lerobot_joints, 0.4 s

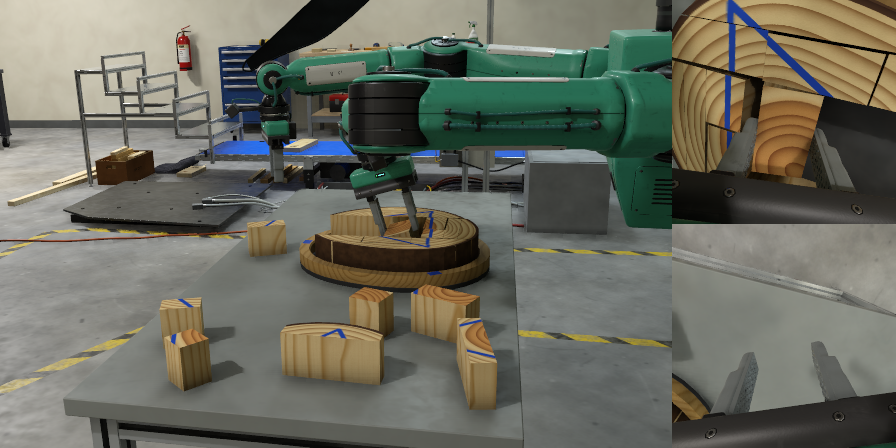R joints 96 9 -106 32 -74 86 -7, 825 -172 107, 1 0 -100, 47 -88 1, 51. L joints 94 26 -99 101 107 -85 -14, 504 54 65, -28 -2 -96, 96 6 -28, 48. Torso joints 570. Camera 243 1321 441, 28 -92 -27, -96 -28 -3
{"right_j1.pos": 95.7, "right_j2.pos": 8.6, "right_j3.pos": -106.3, "right_j4.pos": 31.6, "right_j5.pos": -74.4, "right_j6.pos": 86.3, "right_j7.pos": -6.5, "right_grip.pos": 47, "left_j1.pos": 93.6, "left_j2.pos": 25.7, "left_j3.pos": -99.3, "left_j4.pos": 100.6, "left_j5.pos": 107.3, "left_j6.pos": -85.1, "left_j7.pos": -13.6, "left_grip.pos": 43, "t1.pos": 569.7}

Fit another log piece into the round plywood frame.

{"right_j1.pos": 95.7, "right_j2.pos": 8.6, "right_j3.pos": -106.3, "right_j4.pos": 31.7, "right_j5.pos": -74.4, "right_j6.pos": 86.2, "right_j7.pos": -6.5, "right_grip.pos": 47, "left_j1.pos": 93.6, "left_j2.pos": 25.8, "left_j3.pos": -99.3, "left_j4.pos": 100.5, "left_j5.pos": 107.3, "left_j6.pos": -85.2, "left_j7.pos": -13.7, "left_grip.pos": 56, "t1.pos": 569.7}
